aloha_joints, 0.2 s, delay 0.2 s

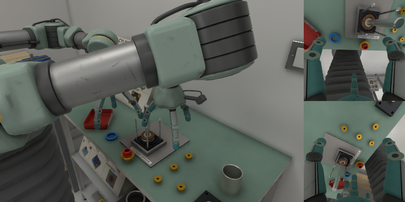R joints 107 37 -120 103 -104 81 43, 497 -210 150, 0 -1 -100, -99 10 0, 142, tips 0 -82 147, 71 41 147, -71 41 146. L joints 84 14 -87 105 -128 104 1, 432 -32 148, 0 -12 -99, 54 -84 10, 142, tips 0 82 146, 71 -41 146, -71 -41 147. Torso joints 385. Base. Camera 81 -571 566, 60 63 -50, 71 -70 -3
[1.470, 0.243, -1.525, 1.835, -2.237, 1.810, 0.016, 1.00, 0.000, 0.082, 0.146, 0.071, -0.041, 0.146, -0.071, -0.041, 0.147, 1.876, 0.649, -2.100, 1.804, -1.821, 1.422, 0.757, 1.00, 0.000, -0.082, 0.147, 0.071, 0.041, 0.147, -0.071, 0.041, 0.146, 0.385, 0.000, 0.000, 0.000]

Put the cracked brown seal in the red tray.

[1.535, 0.262, -1.602, 1.707, -2.160, 1.766, -0.368, 1.00, 0.000, 0.083, 0.146, 0.071, -0.041, 0.146, -0.071, -0.041, 0.147, 1.884, 0.639, -2.094, 1.734, -1.797, 1.452, 0.770, 1.00, 0.000, -0.082, 0.147, 0.071, 0.041, 0.147, -0.072, 0.042, 0.147, 0.385, 0.000, 0.000, 0.000]
